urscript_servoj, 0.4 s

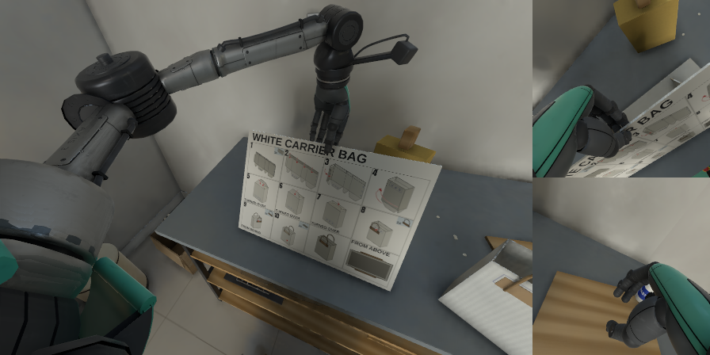R joints 74 97 -77 105 90 -26 13, 522 -450 173, 25 18 -95, 97 -4 25, 34, tips 15 22 124, 24 71 125, 6 71 125, -10 40 66, -21 39 60. L joints 110 36 -90 84 91 -92 47, 541 130 266, -46 2 -89, -89 2 46, 0, tips 15 -40 124, 21 -53 125, 5 -53 126, -13 -53 120, -28 -50 109. Torso joints 222. Base. Head 30 34. Camera 143 43 529, 62 42 -66, 50 -87 -8
servoj([1.2975, 1.6921, -1.3482, 1.8372, 1.5695, -0.4496, 0.2298]) # right
rq_move(164) # right
set_thumb([0.015, 0.022, 0.124]) # right
set_index([0.024, 0.071, 0.125]) # right
set_middle([0.006, 0.071, 0.125]) # right
set_ring([-0.010, 0.040, 0.066]) # right
set_little([-0.021, 0.039, 0.060]) # right
servoj([1.9205, 0.6305, -1.5639, 1.4706, 1.5918, -1.5986, 0.8155]) # left
rq_move(255) # left
set_thumb([0.015, -0.040, 0.124]) # left
set_index([0.021, -0.053, 0.125]) # left
set_middle([0.005, -0.053, 0.126]) # left
set_ring([-0.013, -0.053, 0.120]) # left
set_little([-0.028, -0.050, 0.109]) # left
set_torso([0.222])
set_base([0.000, 0.000, 0.0000])
set_head([0.5249, 0.5928])

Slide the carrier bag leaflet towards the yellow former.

servoj([1.2974, 1.6916, -1.3490, 1.8349, 1.5740, -0.4485, 0.2252]) # right
rq_move(165) # right
servoj([1.9164, 0.6000, -1.5605, 1.4557, 1.5885, -1.5983, 0.8333]) # left
set_thumb([0.016, -0.059, 0.116]) # left
set_index([0.020, -0.042, 0.121]) # left
set_middle([0.005, -0.045, 0.122]) # left
set_little([-0.027, -0.049, 0.109]) # left
